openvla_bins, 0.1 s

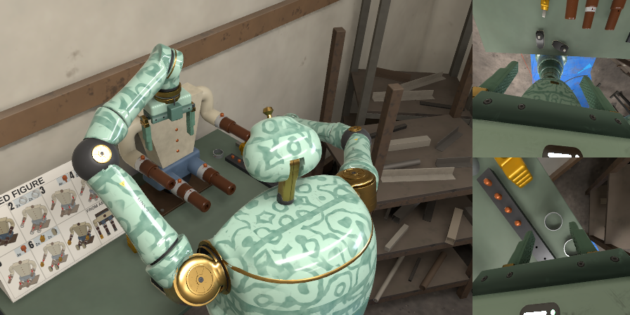R 150 -2 1944, -17 52 84, 92 -23 33, 62. L -169 -51 1293, -2 79 61, 81 -34 47, 110. Base. Camera 1268, 2 -79 -61

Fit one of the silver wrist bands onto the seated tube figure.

128 128 129 128 128 128 143 128 128 128 128 128 128 255 128 128 128
